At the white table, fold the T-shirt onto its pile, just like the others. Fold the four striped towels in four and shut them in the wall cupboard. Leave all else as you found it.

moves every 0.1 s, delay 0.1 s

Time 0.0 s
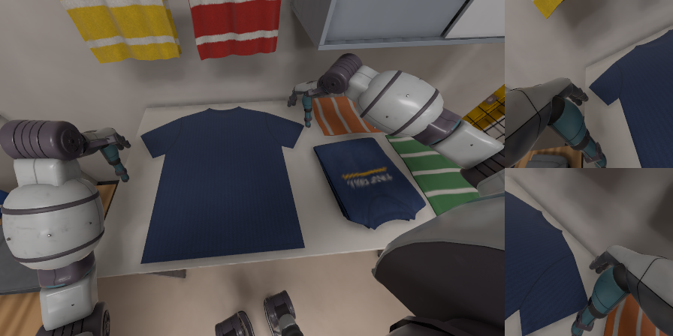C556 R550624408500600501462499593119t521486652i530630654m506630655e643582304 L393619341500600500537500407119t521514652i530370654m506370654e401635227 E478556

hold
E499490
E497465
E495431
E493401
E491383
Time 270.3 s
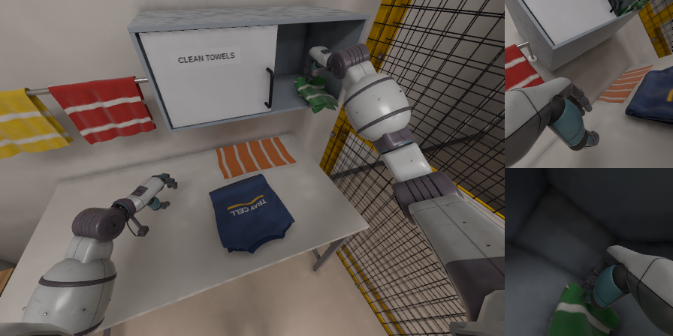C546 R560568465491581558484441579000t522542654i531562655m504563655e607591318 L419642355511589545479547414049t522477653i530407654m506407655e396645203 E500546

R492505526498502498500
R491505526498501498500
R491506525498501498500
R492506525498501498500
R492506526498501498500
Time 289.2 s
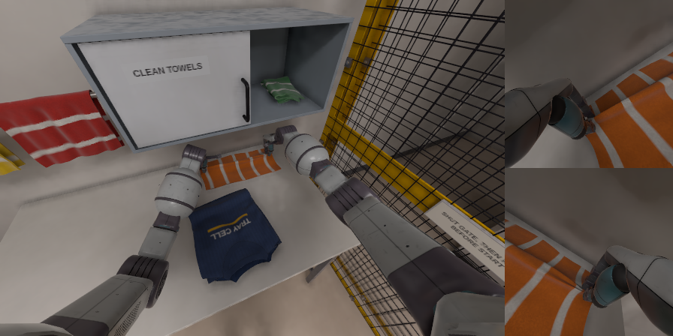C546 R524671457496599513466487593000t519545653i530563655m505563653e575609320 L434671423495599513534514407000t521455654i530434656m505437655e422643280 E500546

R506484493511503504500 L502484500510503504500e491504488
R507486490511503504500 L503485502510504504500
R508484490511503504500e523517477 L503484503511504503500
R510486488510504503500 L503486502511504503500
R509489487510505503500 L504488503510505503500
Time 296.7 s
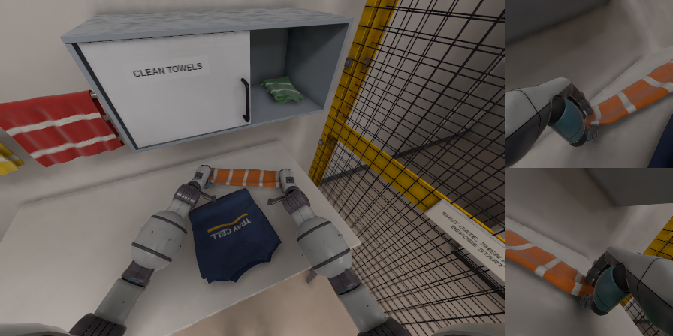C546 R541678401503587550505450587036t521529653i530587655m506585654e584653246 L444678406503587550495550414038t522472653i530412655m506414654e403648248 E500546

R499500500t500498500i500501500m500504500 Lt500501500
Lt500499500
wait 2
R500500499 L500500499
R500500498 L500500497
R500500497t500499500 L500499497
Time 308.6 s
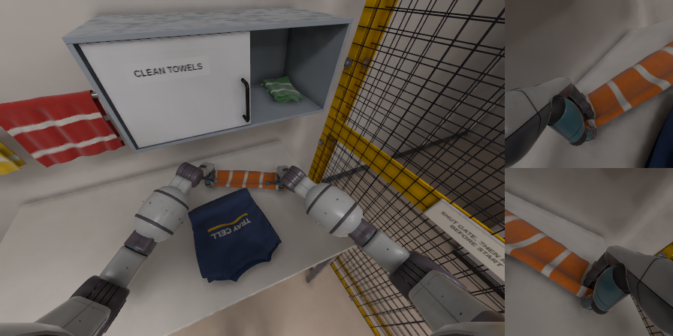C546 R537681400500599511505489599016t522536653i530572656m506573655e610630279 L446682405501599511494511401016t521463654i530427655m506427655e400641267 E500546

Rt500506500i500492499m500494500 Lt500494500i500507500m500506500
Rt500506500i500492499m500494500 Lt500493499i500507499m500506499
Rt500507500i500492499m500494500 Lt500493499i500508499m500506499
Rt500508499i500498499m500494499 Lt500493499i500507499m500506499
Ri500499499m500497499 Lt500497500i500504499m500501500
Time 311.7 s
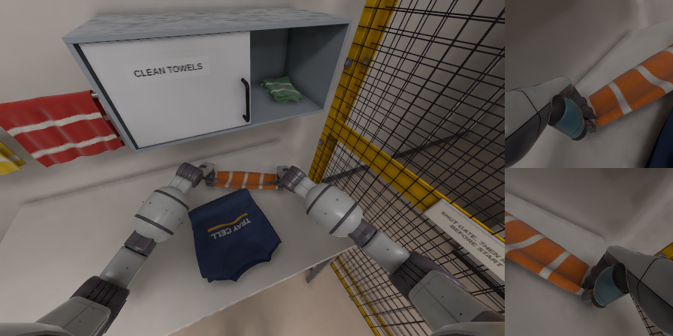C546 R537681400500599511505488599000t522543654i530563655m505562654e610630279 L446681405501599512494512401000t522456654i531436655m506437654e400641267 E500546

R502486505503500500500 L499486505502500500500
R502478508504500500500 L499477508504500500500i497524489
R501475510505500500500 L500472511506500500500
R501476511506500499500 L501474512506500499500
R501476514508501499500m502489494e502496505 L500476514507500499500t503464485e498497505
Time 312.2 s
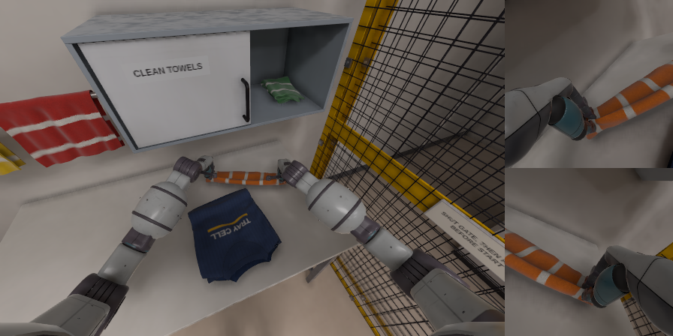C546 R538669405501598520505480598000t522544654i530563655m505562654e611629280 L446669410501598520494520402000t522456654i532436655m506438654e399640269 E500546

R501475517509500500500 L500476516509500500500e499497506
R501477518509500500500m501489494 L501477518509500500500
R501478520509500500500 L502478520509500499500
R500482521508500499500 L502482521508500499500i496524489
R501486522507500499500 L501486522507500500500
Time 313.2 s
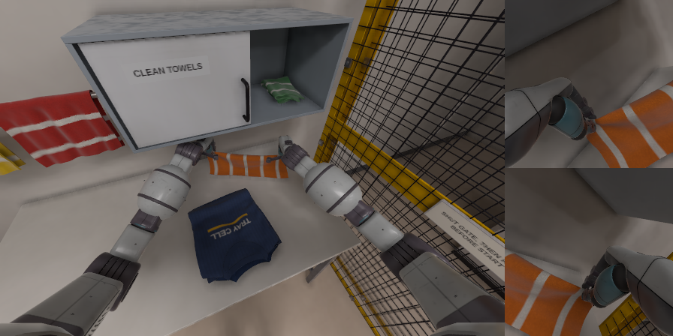C546 R539649431502590543505457590000t522544654i530564655m506563655e606624291 L447649436502590543495543410000t522456654i532436655m506438654e405635283 E500546

R502496527503500500500 L501496527504500499500m501511494
R501498521503500500500 L501498521
R501498514 L501499513502499500500i496525489
R500501505 L501500506
R500500501501500500500
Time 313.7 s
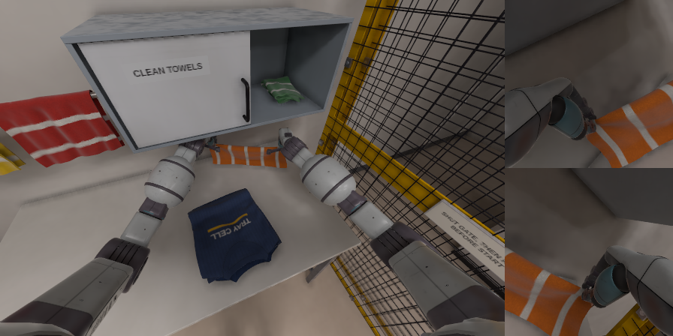C546 R540648441502589546505454589000t522544654i530564655m506563655e601623296 L448648446503589546496547412000t522456654i531437655m505438654e410633289 E500546

Lt504463485
hold
hold
hold
hold
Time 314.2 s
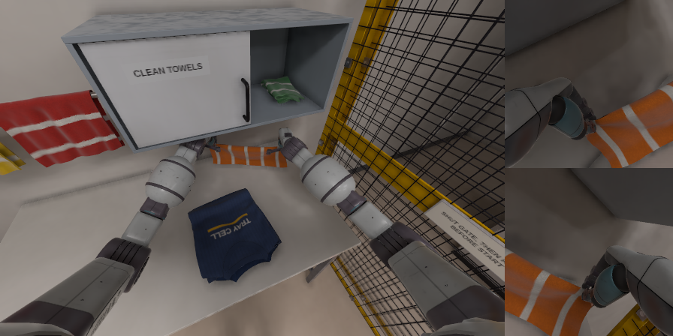C546 R540648441502588547505453588000t522544654i530564655m506563655e601623296 L448648446503588547496547412000t522456654i531437655m505438654e410633290 E500546

hold
hold
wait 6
R500498500501500500500 L500498501502500500500
R501495502503500499500 L500495502503500500500
R503491503506500499500 L501491503506500500500
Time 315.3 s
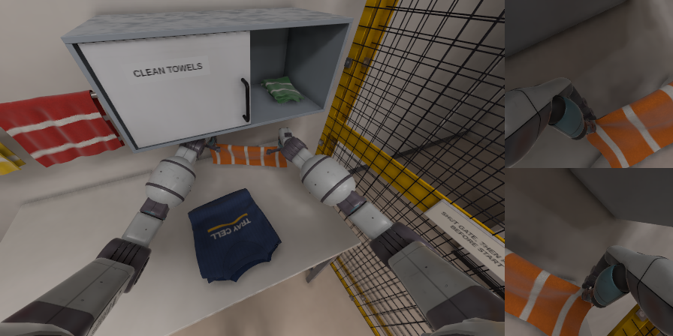C546 R540647441503587548505451587000t522544654i530564655m506563655e601623296 L448647446503587549496549413000t522456654i531437655m505438654e410633289 E500546

R504488504508500500500 L503487504508500500500
R506487504510500500500 L505487503509500500500
R507486504510499500500e504504493 L506487504510500499500
R509488503509500499500e505503493 L508488503509500499500
R510489503508500499500 L510489503508500500500
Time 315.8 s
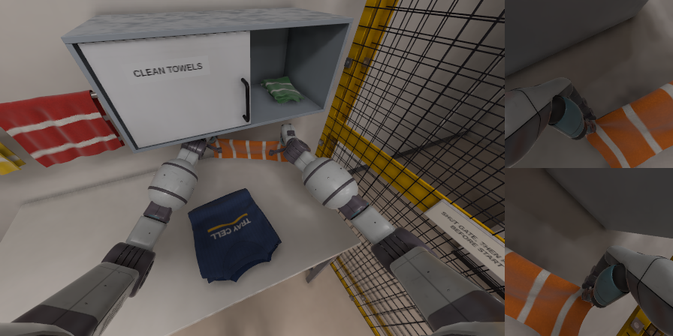C546 R544639444504578563504437578000t522544654i530564655m506563655e603625292 L452639449504578563496563422000t522456654i531437655m505438654e414636287 E500546

R508492502506500500500 L508491503506500500500
R506495501504500500500 L505496501504500500500
R502499498 L502499497
R500502494499500500500 L500502493500500500500
R499505487497500500500 L499506487498500500500
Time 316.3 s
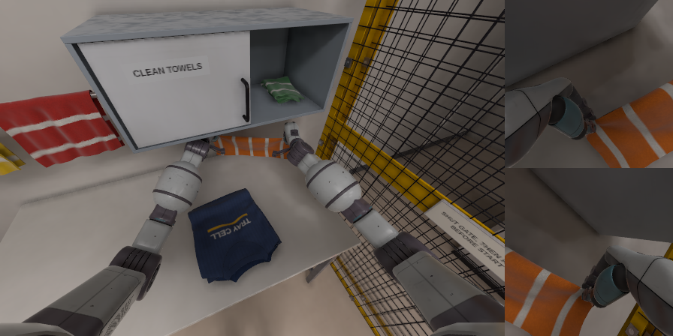C546 R546637443504575566504434575000t522544654i530564655m506563655e604626290 L453637448504575566496566425000t522456654i531437655m505438654e417638285 E500546

R499508481496500500500 L499509482496500500500
R500511479496500500500 L499510479495500500500
R499510479496500501500 L499511479495500501500
R499512479495500500500e510500491 L499512480495500501500
R499514481494500500500 L499514481494500500500e489503488
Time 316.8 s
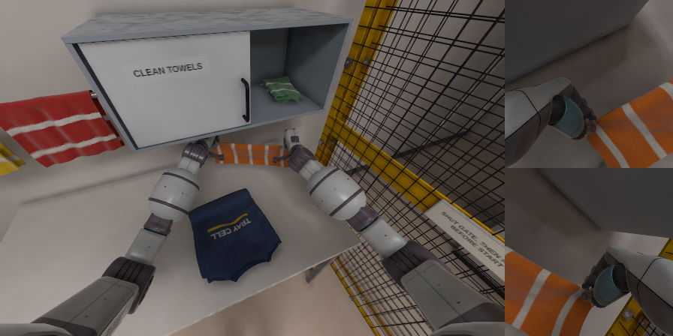C546 R545643432503580560504440580000t522544654i530564655m506563655e608628284 L453643437503580560495560420000t522456654i531437655m505438654e413641278 E500546

R499514482494500500500 L498514482494500500500e489502489
R499514483495500500500 L498513483495500500500e492502490
R500510487496500500500 L499510487496500500500
R500507492 L500506492
L500504497
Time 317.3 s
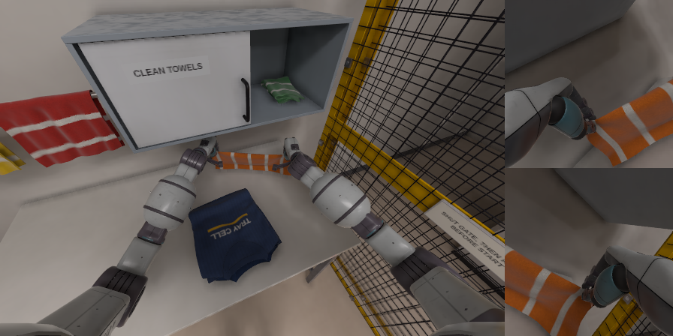C546 R545649424503584554504446584000t522544654i530564655m506563655e611628280 L452649430503584554495554416000t522456654i531437655m505438654e410642273 E500546

R500502500499500500500 L500503499499500500500
R500500500
hold
L500500500
hold
L500499500
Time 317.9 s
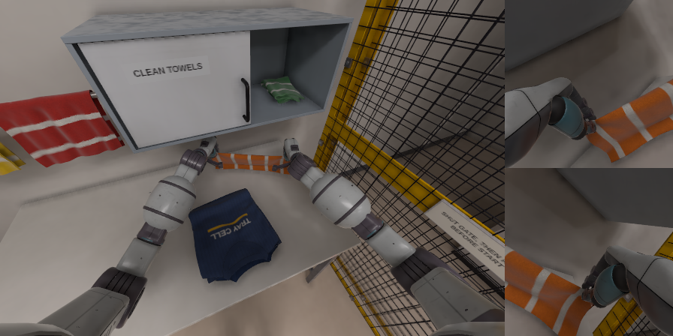C546 R545649424503585553504447585000t522544654i530564655m506563655e611628280 L452649429503585553495553415000t522456654i531437655m505438654e409642273 E500546

L500499500
R500499500
hold
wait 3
R500498497 L499498497
R500495493 L499495493
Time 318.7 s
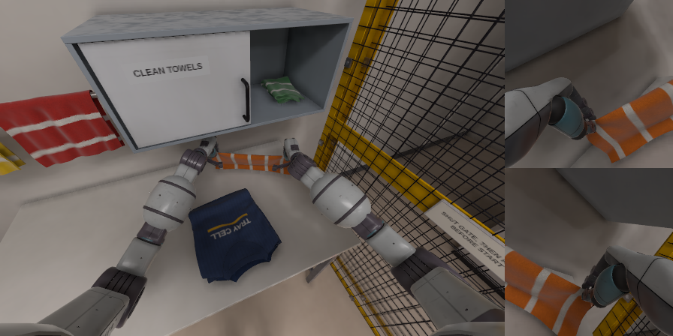C546 R545649423503585553504447585000t522544654i530564655m506563655e611628280 L452649429503585553495553415000t522456654i531437655m505438654e409642273 E500546

R499492487499500500500 L499492487499500500500
R499491481 L499490481
R499492478498500501500 L499492478499500500500i497524489
R499496477e511498490 L499496477498500500500
R499498477498500500500 L499498477497500501500
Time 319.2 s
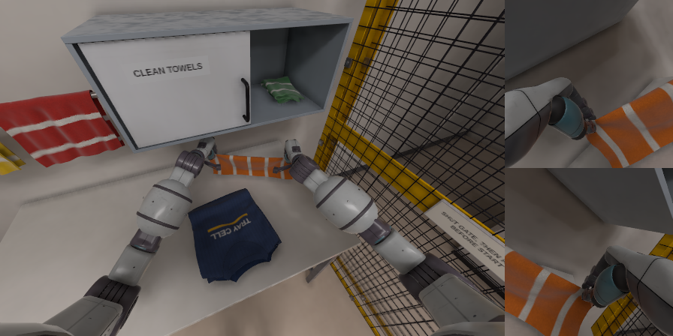C546 R544645413502586551505449586000t522544654i530564655m506563655e616628276 L452645418503586551495551414000t521456654i530437655m505439654e406644266 E500546

R499501476497500500500 L499499477497500501500
R499501476497500500500 L498502476497500500500
R499501478497500500500 L498502478498500500500
R499501483 L499501483498500500500
R499501490 L500501489
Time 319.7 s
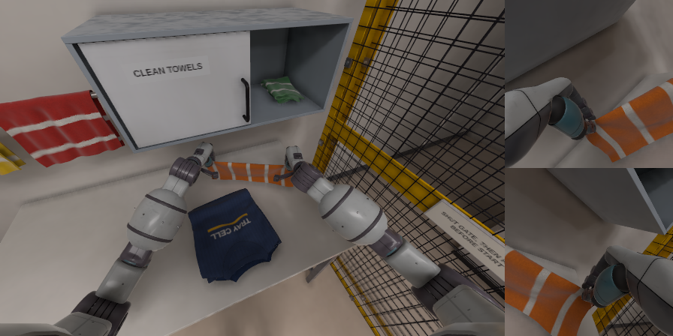C546 R544646401502588548505452588000t522544654i530564655m506563655e620628269 L451645407503588547495548412000t521456654i530437655m505439654e402645258 E500546

R500502495499500500500
L500501499
hold
hold
hold
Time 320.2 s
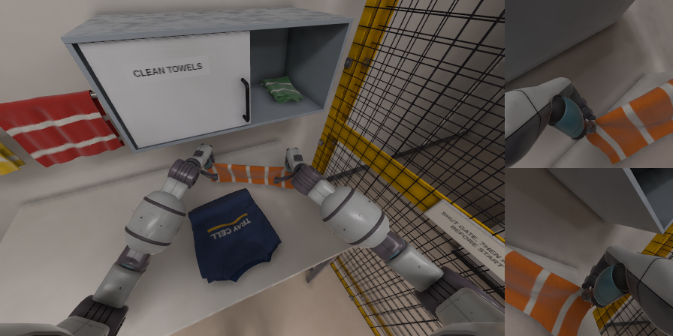C546 R544646400502588547505453588000t522544654i530564655m506563655e620628268 L451646406503588547495547412000t521456654i530437655m505439654e402645257 E500546

hold
hold
hold
hold
hold
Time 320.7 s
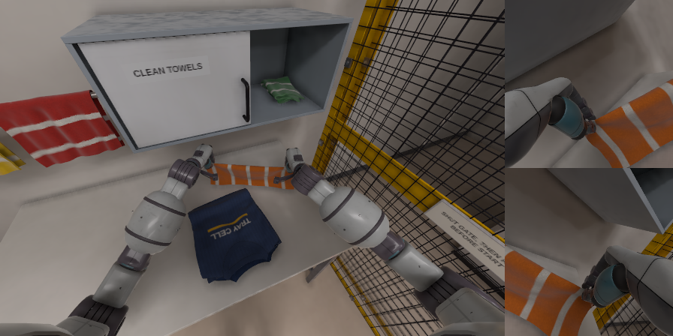C546 R544646400502588547505453588000t522544654i530564655m506563655e620628268 L451646406503588547495547412000t521456654i530437655m505439654e402645257 E500546

hold
hold
hold
hold
hold
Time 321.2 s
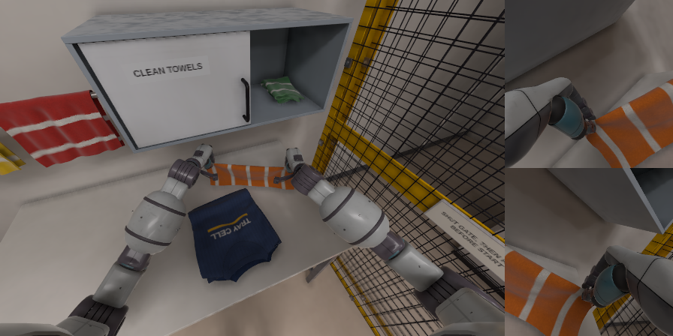C546 R544646400502588547505453588000t522544654i530564655m506563655e620628268 L451646406503588547495547412000t521456654i530437655m505439654e402645257 E500546

hold
hold
hold
hold
hold
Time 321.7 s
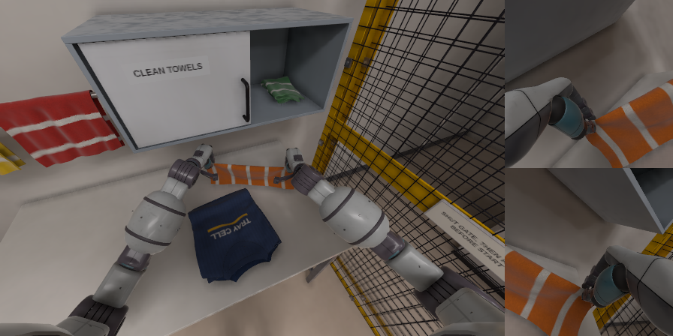C546 R544646400502588547505453588000t522544654i530564655m506563655e620628268 L451646406503588547495547412000t521456654i530437655m505439654e402645257 E500546

hold
hold
hold
hold
hold
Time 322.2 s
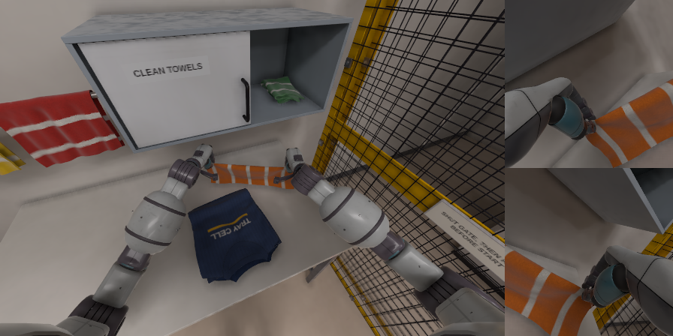C546 R544646400502588547505453588000t522544654i530564655m506563655e620628268 L451646406503588547495547412000t521456654i530437655m505439654e402645257 E500546

hold
hold
hold
hold
hold
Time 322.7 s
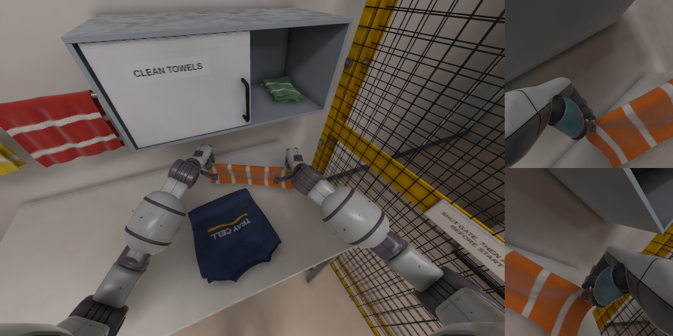C546 R544646400502588547505453588000t522544654i530564655m506563655e620628268 L451646406503588547495547412000t521456654i530437655m505439654e402645257 E500546

hold
hold
hold
hold
hold
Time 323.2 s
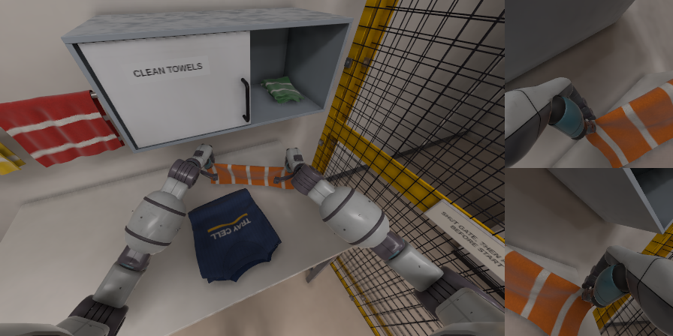C546 R544646400502588547505453588000t522544654i530564655m506563655e620628268 L451646406503588547495547412000t521456654i530437655m505439654e402645257 E500546

hold
R500496503501500500500 L500497503501500500500
R500493506503500499500 L500493506503500500500
R501488511507500499500 L500488511507500500500
R501487516509500500500e497501503 L501486516509500500500
R501489520508500500500 L501488520508499499500
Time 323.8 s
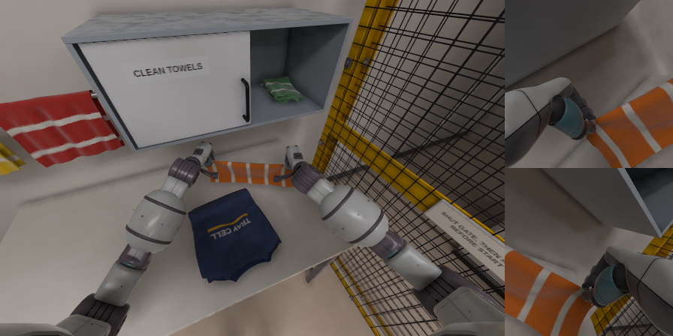C546 R544642404503585553504447585000t522544654i530564655m506563655e619629269 L451642409503585553495553415000t521456654i530437655m505439654e404646259 E500546

R501493524506500500500 L501493524506499499500
R501497527504500500500 L501498527504500500500e506496517
R502497529503500500500 L501498529503500500500e505494521
R502498529503500500500 L501498529503500500500
R501500529 L502500528
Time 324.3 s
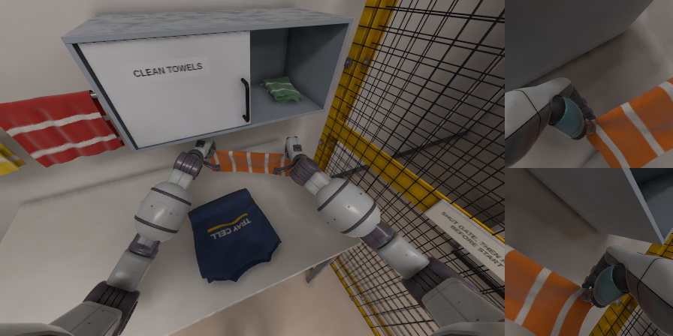C546 R545639418503580560504440580000t522544654i530564655m506563655e614629277 L452639424503580560496560420000t521456654i530437655m505438654e408644269 E500546

R502500529e490495518 L502499529
R502498529501500500500e491493519 L502499529501500500500
R502500528e491494518 L501500528
R501501528e490495518 L501502528
R501499528e489494518 L501499528
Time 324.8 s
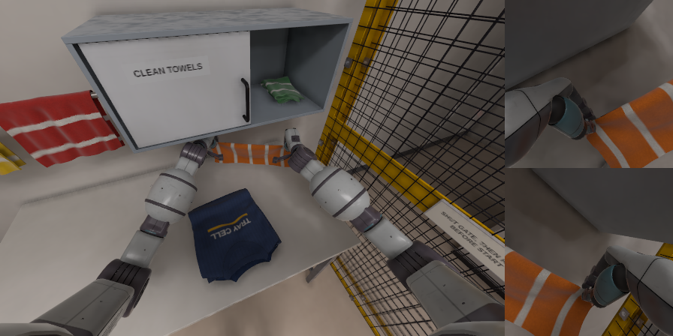C546 R545639434503579561504439579000t522544654i530564655m506563655e608626287 L453639439503579561495561421000t521456654i530437655m505438654e413639281 E500546

R501499525e490494516 L501498525
R502500518 L501500518
R501501511 L501502511
R501499505 L500499505
hold
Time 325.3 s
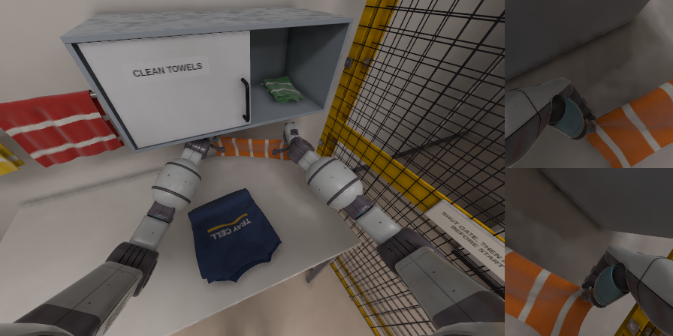C546 R546639445503579561504439579000t522544654i530564655m506563655e604623293 L453638450503579561495561421000t521456654i530437655m505438654e415635289 E500546

hold
hold
R500499500
hold
R500500500
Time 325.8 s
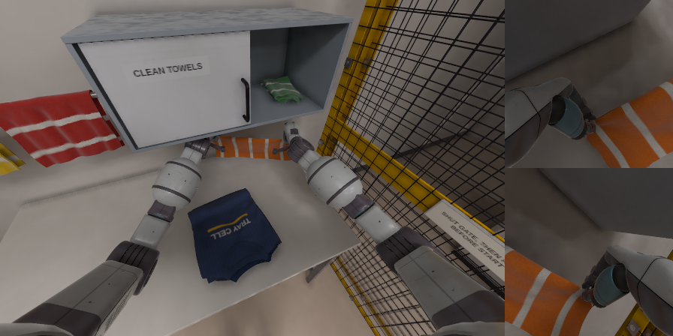C546 R546638445503579561504439579000t522544654i530564655m506563655e604623293 L453639450503579561495561421000t521456654i530437655m505438654e415635289 E500546

hold
hold
hold
hold
hold
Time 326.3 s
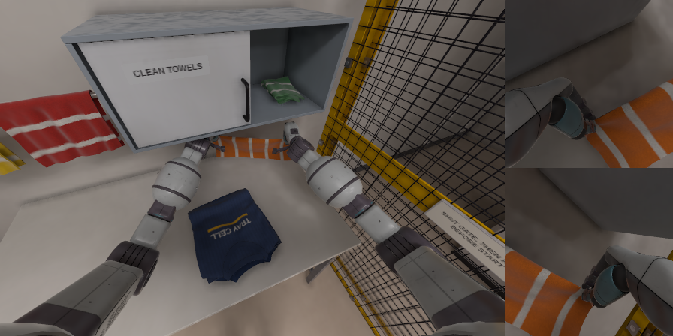C546 R546639445503579561505439579000t522544654i530564655m506563655e604623293 L453639450503579561495561421000t521456654i530437655m505438654e415635289 E500546

hold
hold
hold
hold
hold
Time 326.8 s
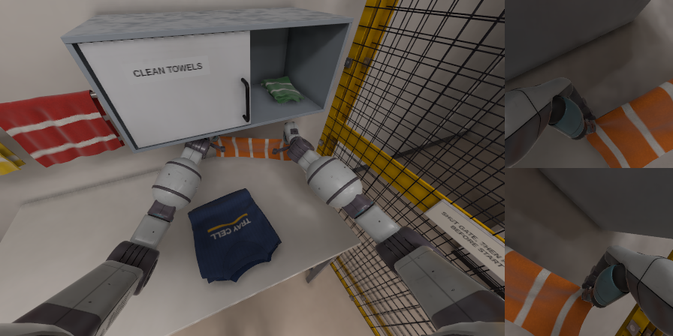C546 R546639445503579561505439579000t522544654i530564655m506563655e604623293 L453639450503579561495561421000t521456654i530437655m505438654e415635289 E500546

R499500499 L499500500
R495500496 L495499498
R490499491501501500500 L490499494501501500500
R481499483502502499500 L481499488502502499500
R472499476503502499500 L473499483502502499500
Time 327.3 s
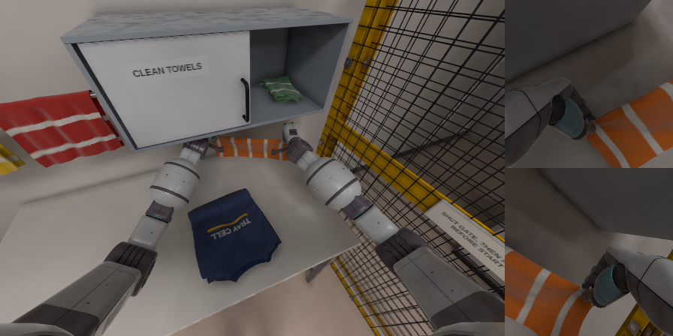C546 R543639442504579562505438578000t522544654i530564655m506563655e602626290 L450638448504578562495562422000t521456654i530437655m505438654e410636285 E500546

R467498473503503499500e484517488 L468498481502503499500
R466498472503503500500e483516489 L467498481503503500500
R466498471502503500500e480517488 L467498481503503500500
R466500471502503499500e478517488 L468500480502503499500
R466498471503503499500e478516489 L467498481503503499500
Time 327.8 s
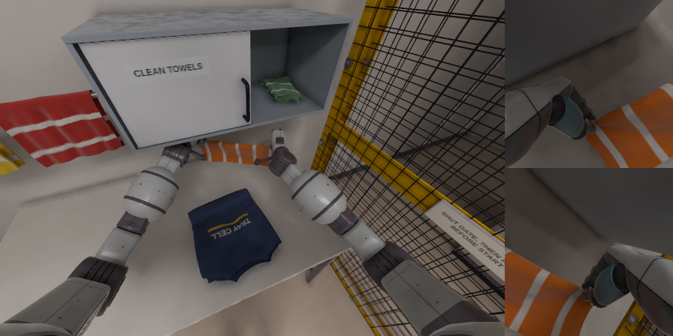C546 R526638427507576565509435575000t522544654i530564655m506563655e593636284 L434638438507575565491566425000t521456654i530437655m505438654e391633274 E500546

R466498471503503499500e477515489 L467499481503503500500
R467500472502503499500e476515489 L468500481502503500500
R470498475503503500500e477512491 L470497483502503499500
R477500481502502500500 L478499487
R486500488501502499500 L486500492501502500500
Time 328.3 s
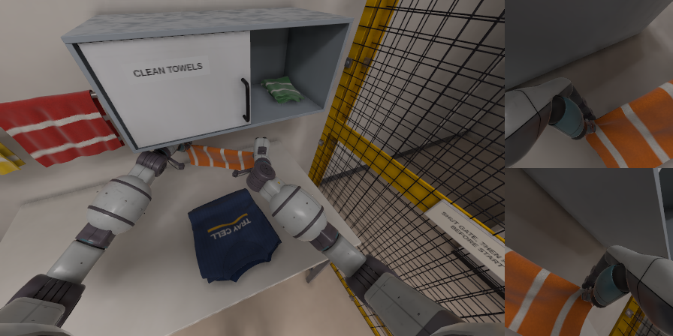C546 R509637412511572568512431571000t522544654i530564655m506563655e582643278 L417637428511572568488569428000t521456654i530437655m505438654e375626263 E500546

R495500495 L495500497
L499501499500500500500
hold
hold
hold
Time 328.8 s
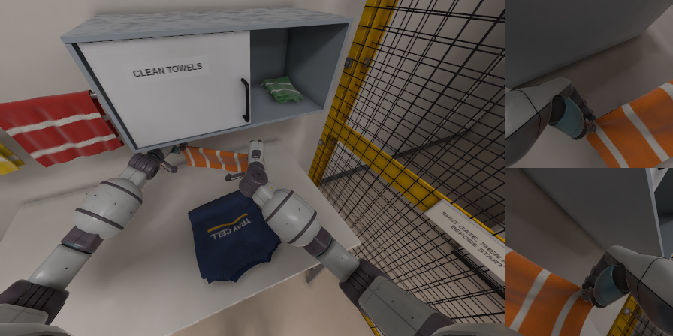C546 R506637410512572568512431571000t522544654i530564655m506563655e580643278 L415637426512572568488569429000t521456654i530437655m505438654e372625262 E500546

R499500500
hold
hold
hold
hold
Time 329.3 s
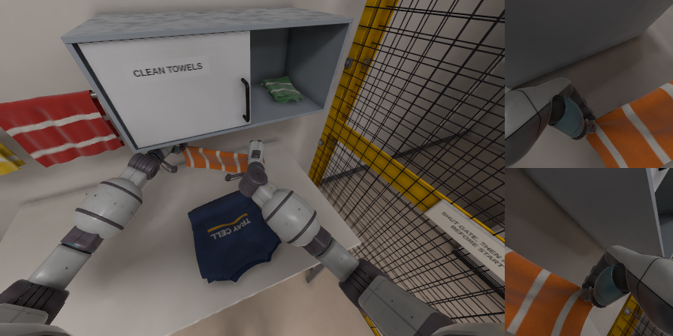C546 R506637410512572568512431571000t522544654i530564655m506563655e580643278 L415637426512572568488569429000t521456654i530437655m505438654e372625262 E500546

hold
hold
hold
hold
hold
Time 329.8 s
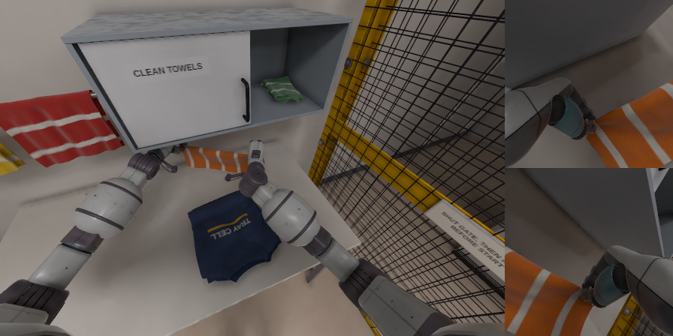C546 R506637411512572568512431571000t522544654i530564655m506563655e580643278 L415637426512572568488569429000t521456654i530437655m505438654e372625262 E500546

hold
hold
hold
hold
hold
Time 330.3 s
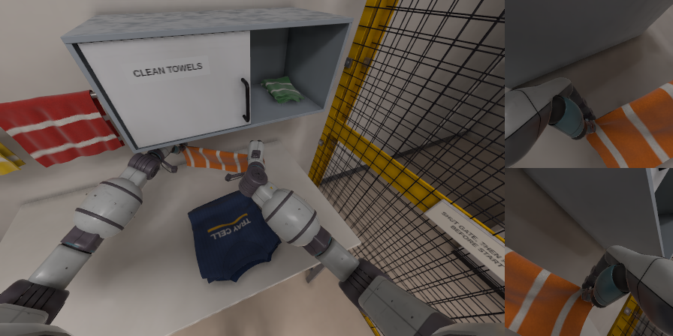C546 R506637411512572568512431571000t522544654i530564655m506563655e580643278 L415637426512572568488569429000t521456654i530437655m505438654e372625262 E500546

hold
hold
hold
hold
hold
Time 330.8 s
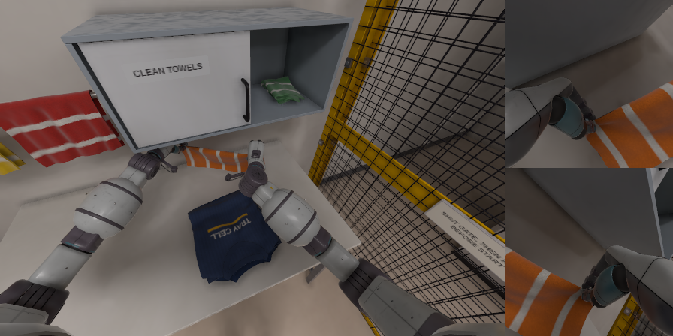C546 R506637411512572568512431571000t522544654i530564655m506563655e580643278 L415637426512572568488569429000t521456654i530437655m505438654e372625262 E500546

B498501495
B495503485
B492505473
B488507461
B484510450
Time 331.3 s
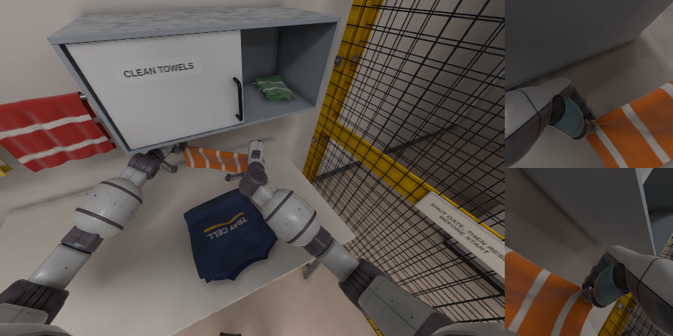C546 R506637410512572568512431571000t522544654i530564655m506563655e580643278 L415637426512572568488569429000t521456654i530437655m505438654e372625261 E500546

B481512441
L499499499 B479513434
B478515428
B477516424
B477516423
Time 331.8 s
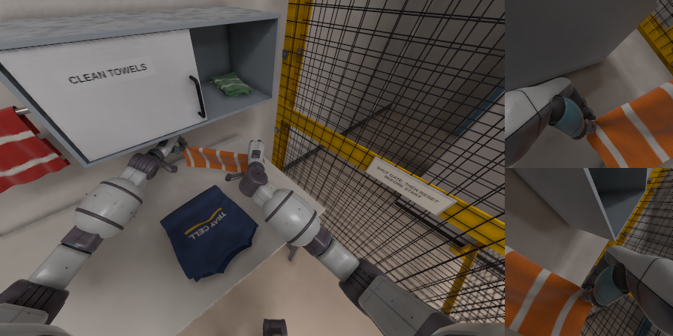C546 R506637411512572568512431571000t521544654i530564655m506563655e580643278 L415637427512572568488569429000t522456654i530437655m505439654e372625262 E500546

B477515423
B477515425
B478514430
B480513437
B483511445
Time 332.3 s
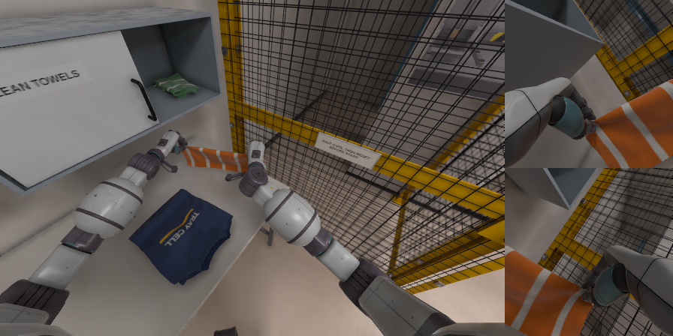C546 R506637411512572568512431571000t521544654i530563655m506563655e580643278 L415637427512572568488569429000t522456654i530437655m505439654e372625262 E500546

B486509454
B490507465
B493504477
B497502490
hold
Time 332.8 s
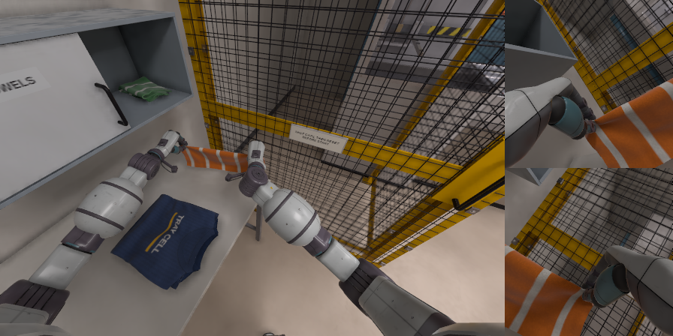C546 R506637411512572568512431571000t521544654i530563655m506563655e580643278 L415637427512572568488569429000t522456654i530437655m505439653e373625262 E500546

hold
hold
hold
hold
hold
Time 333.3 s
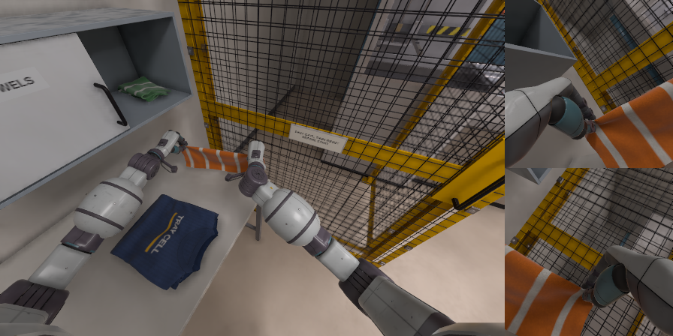C546 R506637411512572568512431571000t521544654i530563655m506563655e580643278 L415637427512572568488569429000t522456654i530437655m505439653e372625262 E500546

hold
hold
hold
hold
hold
